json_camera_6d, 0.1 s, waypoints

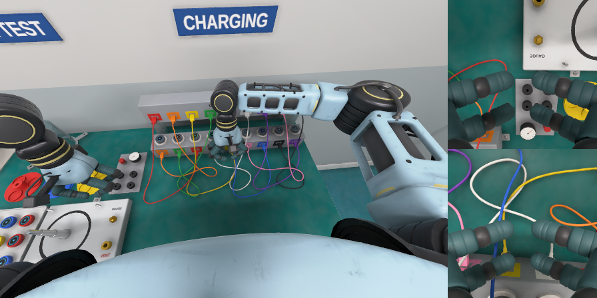R 15 29 526, 5 72 69, -98 17 -11, 14, tips 19 -15 109, 19 15 109, -19 15 109, -19 -15 109. L -322 110 387, 2 70 72, -100 8 -5, 14, tips 19 15 109, 19 -15 109, -19 -15 109, -19 15 109. Base. Head -6 57. Camera 1330, 0 -54 -84
{"right": {"position": [0.015, 0.029, 0.526], "rotation": [0.191, 0.670, -0.717, -0.980, 0.165, -0.107], "gripper": 0.014, "thumb": [0.019, -0.015, 0.109], "index": [0.019, 0.015, 0.109], "middle": [-0.019, 0.015, 0.109], "ring": [-0.019, -0.015, 0.109]}, "left": {"position": [-0.322, 0.110, 0.387], "rotation": [0.096, 0.714, -0.694, -0.995, 0.084, -0.051], "gripper": 0.014, "thumb": [0.019, 0.015, 0.109], "index": [0.019, -0.015, 0.109], "middle": [-0.019, -0.015, 0.109], "ring": [-0.019, 0.015, 0.109]}, "base": [0.000, 0.000, 0.000], "head": [-0.099, 1.001]}

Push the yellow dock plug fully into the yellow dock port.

{"right": {"position": [0.014, 0.033, 0.541], "rotation": [0.191, 0.671, -0.717, -0.980, 0.165, -0.107], "gripper": 0.014, "thumb": [0.019, -0.015, 0.109], "index": [0.019, 0.016, 0.109], "middle": [-0.019, 0.016, 0.109], "ring": [-0.019, -0.016, 0.109]}, "left": {"position": [-0.322, 0.110, 0.387], "rotation": [0.095, 0.714, -0.693, -0.995, 0.080, -0.055], "gripper": 0.014, "thumb": [0.019, 0.015, 0.109], "index": [0.019, -0.015, 0.109], "middle": [-0.019, -0.015, 0.109], "ring": [-0.019, 0.015, 0.109]}, "base": [0.000, 0.000, 0.000], "head": [-0.098, 1.001]}
